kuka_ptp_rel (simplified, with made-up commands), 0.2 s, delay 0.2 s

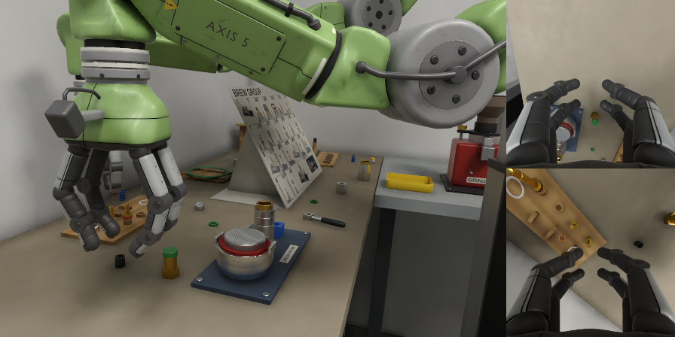R joints -20 40 24 31 141 117 33, 627 7 97, -1 0 -100, -61 79 1, 20, tips 18 -18 147, 18 18 146, -18 18 146, -18 -18 146. L joints 11 -20 72 61 119 149 -77, 467 271 130, 0 0 -100, 100 -10 0, 32, tips 18 24 146, 18 -24 147, -18 -24 146, -18 24 147. Torso joints 792. Base. Camera 304 630 287, 9 -97 -22, -99 -10 3

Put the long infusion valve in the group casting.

R: PTP_REL {A1 0.00, A2 0.05, A3 -0.05, A4 -0.04, A5 0.02, A6 -0.04, A7 0.02}
R: GRIP(20.0)
